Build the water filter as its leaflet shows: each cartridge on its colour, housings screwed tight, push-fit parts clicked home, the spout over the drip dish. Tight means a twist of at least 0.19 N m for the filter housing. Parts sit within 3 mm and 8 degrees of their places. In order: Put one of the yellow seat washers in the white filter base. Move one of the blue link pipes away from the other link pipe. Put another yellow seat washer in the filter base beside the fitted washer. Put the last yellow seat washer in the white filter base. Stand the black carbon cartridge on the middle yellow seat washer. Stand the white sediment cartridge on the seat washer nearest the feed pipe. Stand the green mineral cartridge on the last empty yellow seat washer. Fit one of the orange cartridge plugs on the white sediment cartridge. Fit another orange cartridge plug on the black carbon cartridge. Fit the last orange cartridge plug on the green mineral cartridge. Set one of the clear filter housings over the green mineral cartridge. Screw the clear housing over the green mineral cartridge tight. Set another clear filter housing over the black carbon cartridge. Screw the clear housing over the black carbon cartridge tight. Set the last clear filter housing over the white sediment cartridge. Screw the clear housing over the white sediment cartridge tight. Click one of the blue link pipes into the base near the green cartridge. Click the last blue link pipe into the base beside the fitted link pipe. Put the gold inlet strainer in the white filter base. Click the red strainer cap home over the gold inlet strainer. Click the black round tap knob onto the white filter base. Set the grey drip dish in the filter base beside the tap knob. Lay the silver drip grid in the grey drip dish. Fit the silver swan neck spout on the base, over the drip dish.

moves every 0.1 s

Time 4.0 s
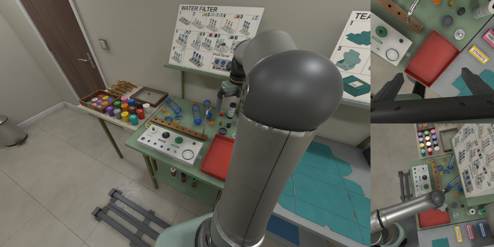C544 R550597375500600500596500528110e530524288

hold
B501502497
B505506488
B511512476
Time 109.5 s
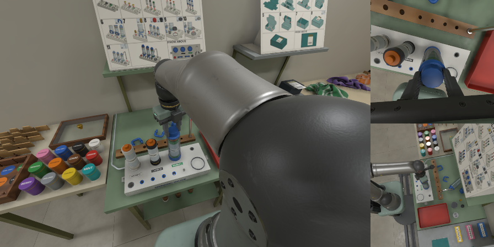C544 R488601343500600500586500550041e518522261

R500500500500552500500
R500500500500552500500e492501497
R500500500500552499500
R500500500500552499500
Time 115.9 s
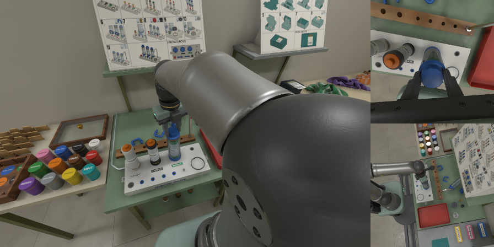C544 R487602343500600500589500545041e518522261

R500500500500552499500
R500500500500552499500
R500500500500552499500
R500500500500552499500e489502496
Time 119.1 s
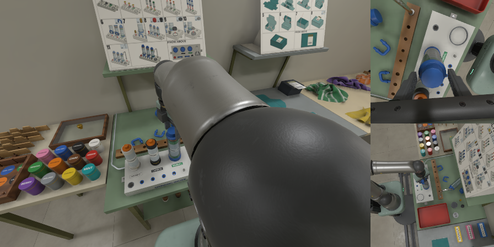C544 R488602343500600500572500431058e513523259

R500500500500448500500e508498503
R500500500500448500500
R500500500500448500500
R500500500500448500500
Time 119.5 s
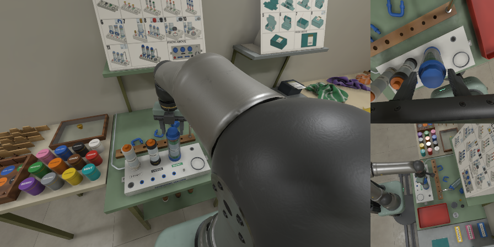C544 R488602343500600500600500504058e517523260

R500500499500448500500
R500500500500447500500
R500500500500448500500
R500500500500448500500
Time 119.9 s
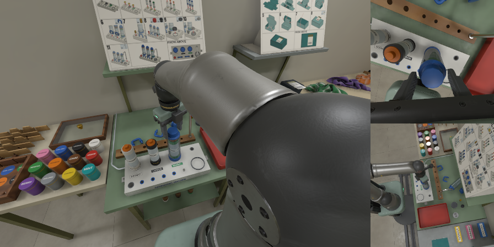C544 R488602343500600500567500575058e520522261

R500500500500448500500
R500500500500448500500e501500501
R500500500500447500500
R500500500500447500500
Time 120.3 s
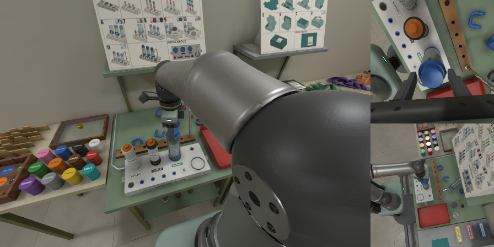C544 R488602343500600500492500600058e521522262

R500500500500448500500
R500500500500448500500
R500500500500448500500
R500500500500452500500
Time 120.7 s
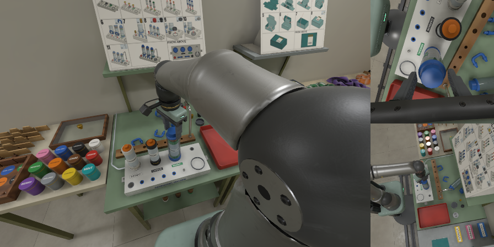C544 R488602343500600500423500564058e523522263

R500500500500470500500
hold
hold
R500500500500500500479
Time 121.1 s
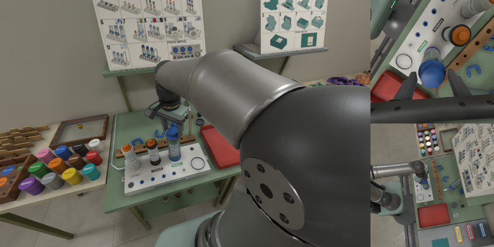C544 R488602343500600500413500550058e523522263

hold
hold
hold
R500500500500504500500
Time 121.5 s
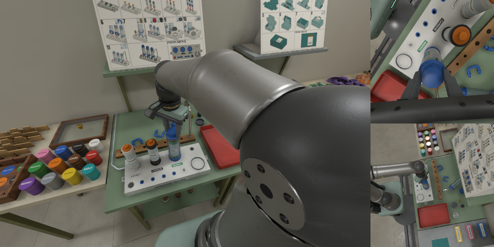C544 R488602343500600500414500550041e523522263

R500500500500522500500
R500500500500541500500e495501498
R500500500500550500500
R500500500500551499500
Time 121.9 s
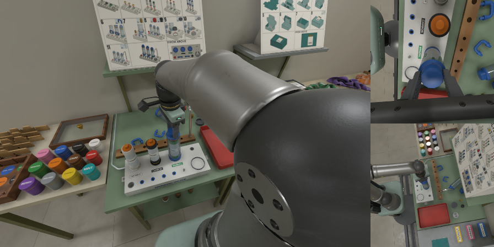C544 R488602343500600500459500591041e522522262

R500500500500552499500
R500500500500552499500
R500500500500551500500
R500500500500551500500
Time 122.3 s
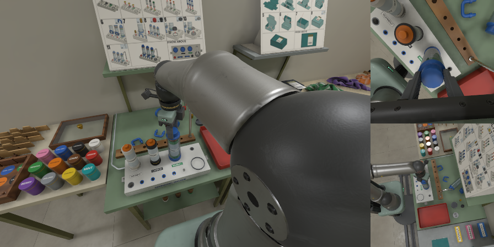C544 R488602343500600500536500593041e521522262

R500500500500551500500
R500500500500552500500e494501498
R500500500500552500500
R500500500500551500500
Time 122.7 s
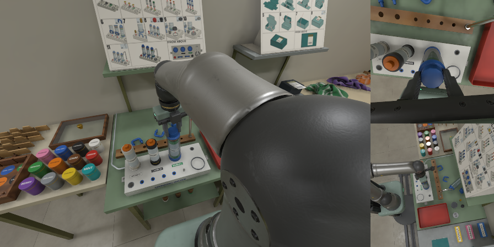C544 R488602343500600500592500540041e519522261

R500500500500551500500
R500500500500552500500e493501498
R500500500500552500500
R500500500500551500500
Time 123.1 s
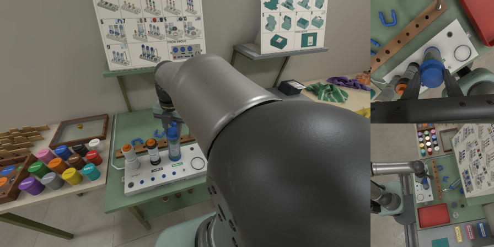C544 R488602343500600500593500463041e516523260

R500500500500551500500e490501497
R500500500500552500500
R500500500500551500500
R500500500500551500500e482504495
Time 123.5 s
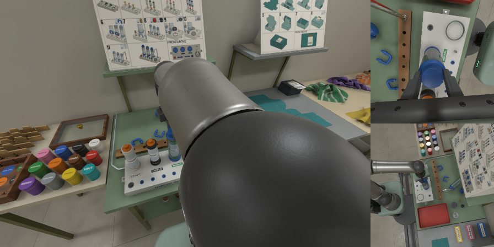C544 R487603343500600500540500408041e512524258

R500500500500552500500
R500500500500551500500e473508493
R500500500500544500500
R500500500500537499500
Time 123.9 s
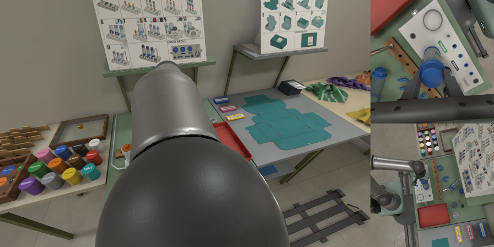C544 R488603343500600500470500404041e501526255

R500500500500532499500
R500500500500526500500
R501500500500515501500
R500500500500507500500
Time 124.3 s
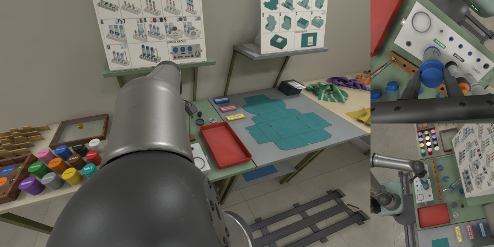C544 R488603343500600500445500416041e494529254

hold
hold
R500500500500502500513
hold
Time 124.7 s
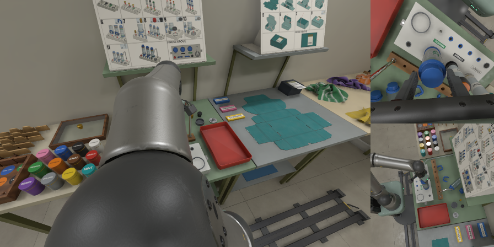C544 R488603343500600500444500417054e494529254

R500500500500502500500
hold
hold
hold
R500491500500499500500
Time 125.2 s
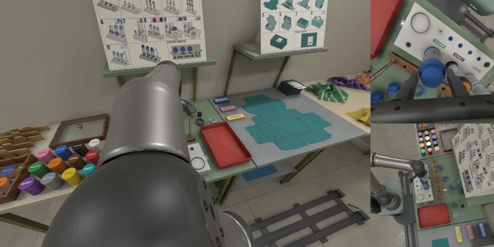C544 R488603343500600500443500418054e494529254

R500483501501496499500
R500483505502488497500
R500486508502479496500
R501489510503472495500
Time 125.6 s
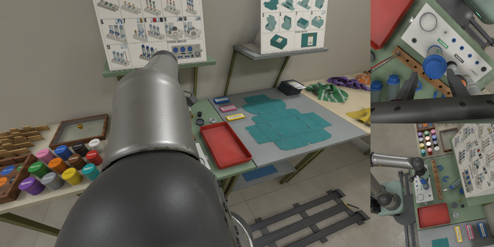C544 R488596345504600502459504409054e497528254

R500493511504469494500
R499495512504469493500e512496504
R500495512503469493500e512496504
R500494512503468494500e513496503
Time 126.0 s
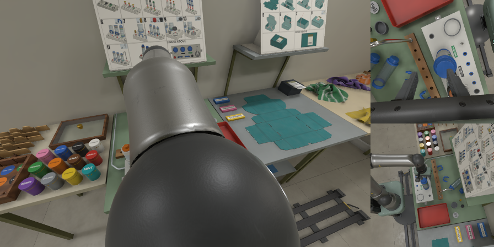C544 R488593350510599511506511401054e503526256

R499494512504468494500e514496502
R498495512504469493500e513496502
R498496513504469493500e512497503
R499499515503469493500e513497506
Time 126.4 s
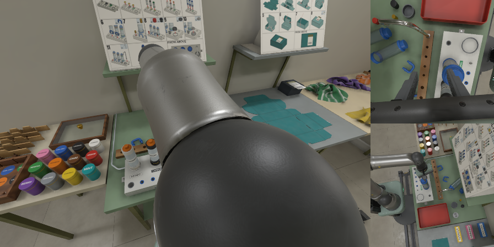C544 R487590356512597523553513416054e509524257

R499501516502470492500
R498503518502470489500
R498505519502470487500
R498507520502471487500
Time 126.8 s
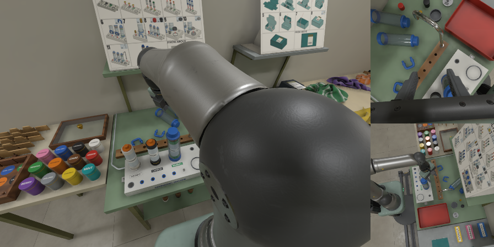C544 R486592364515594532587503450054e516523265

R498509522502471487500
R498511522502471487500
R498513522501471486500
R498514521501472485500
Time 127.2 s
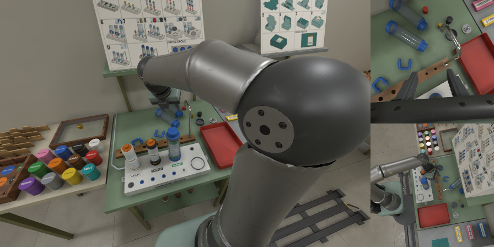C544 R485596373517590541598484493054e528523279

R498517520500473484500
R498519518500473483500
R499522519500474482500e511510534
R499524519500474482500e509512534
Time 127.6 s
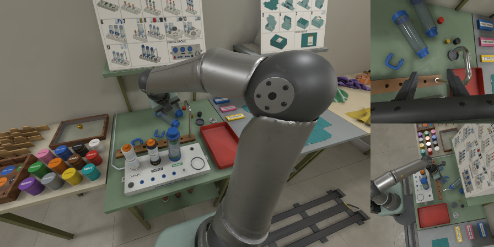C544 R484605382522584549585459533054e535527295

R499528520500474482500e506513532
R501538521500478485500e504516535
R503548522500483489500e503519540
R504547519500490494500e501519536
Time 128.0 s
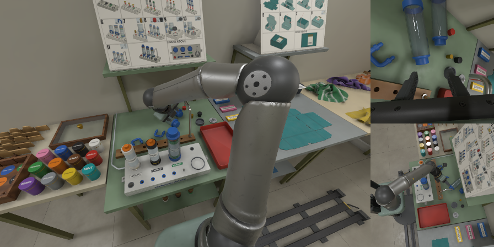C544 R485622391523580556558443558054e537534311

R503537512e500516527
R502520506
R502506502500500500500
hold
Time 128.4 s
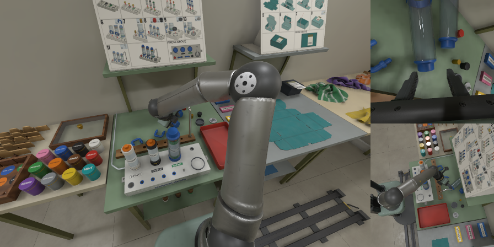C544 R486632395522579557555442560054e537539319

hold
R501511504
R503523508
R504526509500500500500
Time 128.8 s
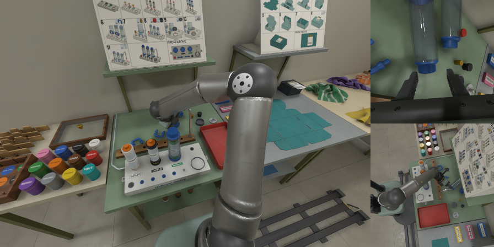C544 R487637397522579557555442559054e537541322

R503522506
R502516505
R501510503
R501504501
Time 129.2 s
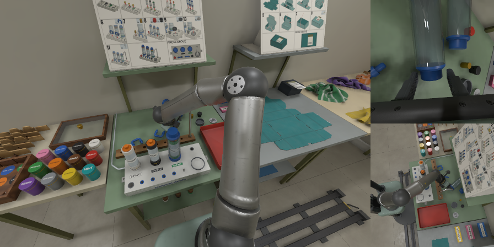C544 R487645399522579557555441559054e536545327

R501502501
hold
hold
R500500500500500500473
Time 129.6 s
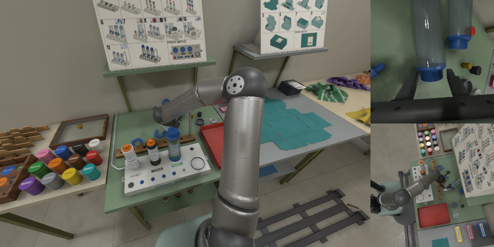C544 R488645399522579557555441560054e536545327

hold
hold
hold
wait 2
R500489499e503497495
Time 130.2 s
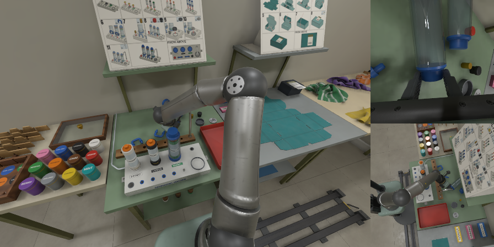C544 R488645399522579557555441559040e536545327

R499477498500499498500e503491488
R495461496501496495500e498485480
R491449494501493491500e494481474
R487443489500489485500e488481474
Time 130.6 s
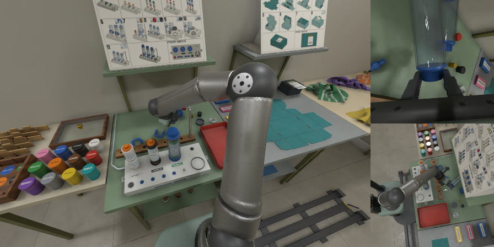C544 R486629397525577559547437562040e536539319

R481442486500486479500e484483476
R478443484500484476500e482486478
R478443483500483475500e483488478
R479444480500483475500e485489477
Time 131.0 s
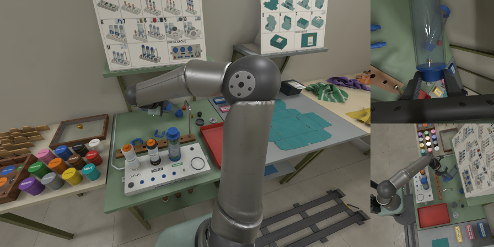C544 R477604390535567566506428569040e529532308

R479445477500483475500e487489476
R481446473499485474500e487491477
R482448469498487473500e487493480
R484451465497488472500
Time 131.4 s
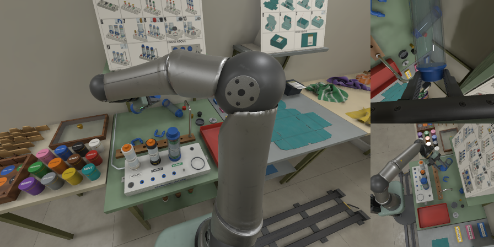C544 R468579378543552574462436567040e523528298

R486452461496489472500
R489458456496489471500
R493465452496489470500
R501477447495491470500
